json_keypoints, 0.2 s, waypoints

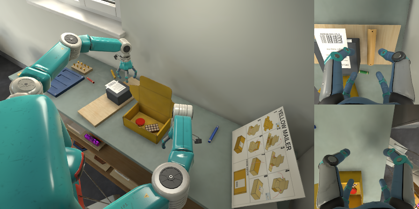R 534 -11 953, 0 0 -100, -96 27 0, 99, tips 0 -56 123, 57 0 124, 0 56 123, -56 0 123. L 508 571 930, 0 -1 -100, 35 94 -1, 73, tips 0 44 123, 43 0 123, 0 -43 123, -43 0 123. Base. Camera 228 -388 1699, 32 62 -72, 90 -44 3
{"right": {"points": [533.3, -10.9, 1072.5, 591.0, -27.0, 952.7, 476.2, 4.8, 952.3], "thumb": [0.0, -56.3, 123.2], "index": [56.7, 0.0, 123.5], "middle": [0.0, 56.2, 123.3], "ring": [-56.3, 0.0, 123.4]}, "left": {"points": [508.4, 571.5, 1049.6, 524.2, 614.4, 929.3, 491.5, 527.0, 930.0], "thumb": [0.0, 43.5, 123.4], "index": [43.5, 0.0, 123.2], "middle": [0.0, -43.2, 122.6], "ring": [-43.0, 0.0, 123.3]}, "base": [0.0, 0.0, 0.000]}

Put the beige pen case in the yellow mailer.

{"right": {"points": [533.8, -11.4, 1072.2, 590.7, -28.3, 951.9, 475.8, 5.1, 952.4], "thumb": [0.0, -56.5, 123.2], "index": [57.0, 0.0, 123.5], "middle": [0.0, 55.6, 123.3], "ring": [-55.4, 0.0, 123.2]}, "left": {"points": [530.6, 585.6, 1040.5, 547.9, 629.5, 920.7, 514.2, 542.3, 920.4], "thumb": [0.0, 44.6, 123.3], "index": [43.4, 0.0, 123.3], "middle": [0.0, -43.5, 122.6], "ring": [-43.6, 0.0, 123.3]}, "base": [-0.1, 0.1, 0.000]}
